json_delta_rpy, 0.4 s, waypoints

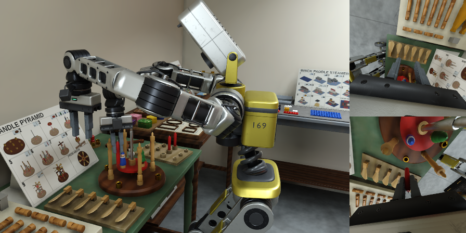R 418 137 178, -11 18 -98, -86 -50 1, 13. L 445 341 309, 0 0 -100, 98 -18 0, 36. Base. Camera -2 1178 642, 19 -94 -29, -98 -21 2

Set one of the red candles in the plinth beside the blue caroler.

{"right": {"position": {"x": 0.0, "y": 0.0, "z": -58.0}, "rotation": {"roll": 0.0, "pitch": -0.8, "yaw": 0.2}, "grip": 0.00}, "left": {"position": {"x": -0.5, "y": 0.0, "z": 0.2}}, "base": {"forward": 0.4, "left": 0.0, "turn_left": 0.0}}
